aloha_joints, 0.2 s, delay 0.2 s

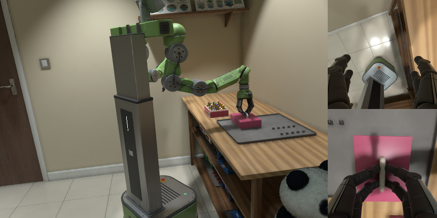R joints 25 -14 74 47 45 -139 -124, 450 -402 85, -7 -11 -99, -86 51 0, 5, tips 18 -10 146, 18 12 146, -18 9 146, -18 -11 145. L joints 20 -17 90 40 121 147 -131, 474 342 147, 0 0 -100, 62 -79 0, 126, tips 18 74 147, 18 -74 147, -18 -74 147, -18 74 147. Torso joints 658. Base. Camera -867 -1296 581, 58 77 -27, 78 -62 -8
[0.354, -0.303, 1.564, 0.698, 2.111, 2.561, -2.288, 1.00, 0.018, 0.074, 0.147, 0.018, -0.074, 0.147, -0.018, -0.074, 0.147, -0.018, 0.074, 0.147, 0.432, -0.248, 1.295, 0.829, 0.791, -2.418, -2.159, 0.04, 0.018, -0.010, 0.146, 0.018, 0.012, 0.146, -0.018, 0.009, 0.146, -0.018, -0.011, 0.145, 0.658, 0.000, 0.000, 0.000]

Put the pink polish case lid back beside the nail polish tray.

[0.354, -0.303, 1.564, 0.698, 2.111, 2.560, -2.288, 1.00, 0.018, 0.074, 0.147, 0.018, -0.074, 0.147, -0.018, -0.074, 0.147, -0.018, 0.074, 0.147, 0.430, -0.247, 1.270, 0.838, 0.773, -2.393, -2.174, 0.00, 0.018, 0.011, 0.135, 0.018, -0.021, 0.126, -0.018, -0.021, 0.128, -0.018, 0.018, 0.129, 0.658, 0.000, 0.000, 0.000]
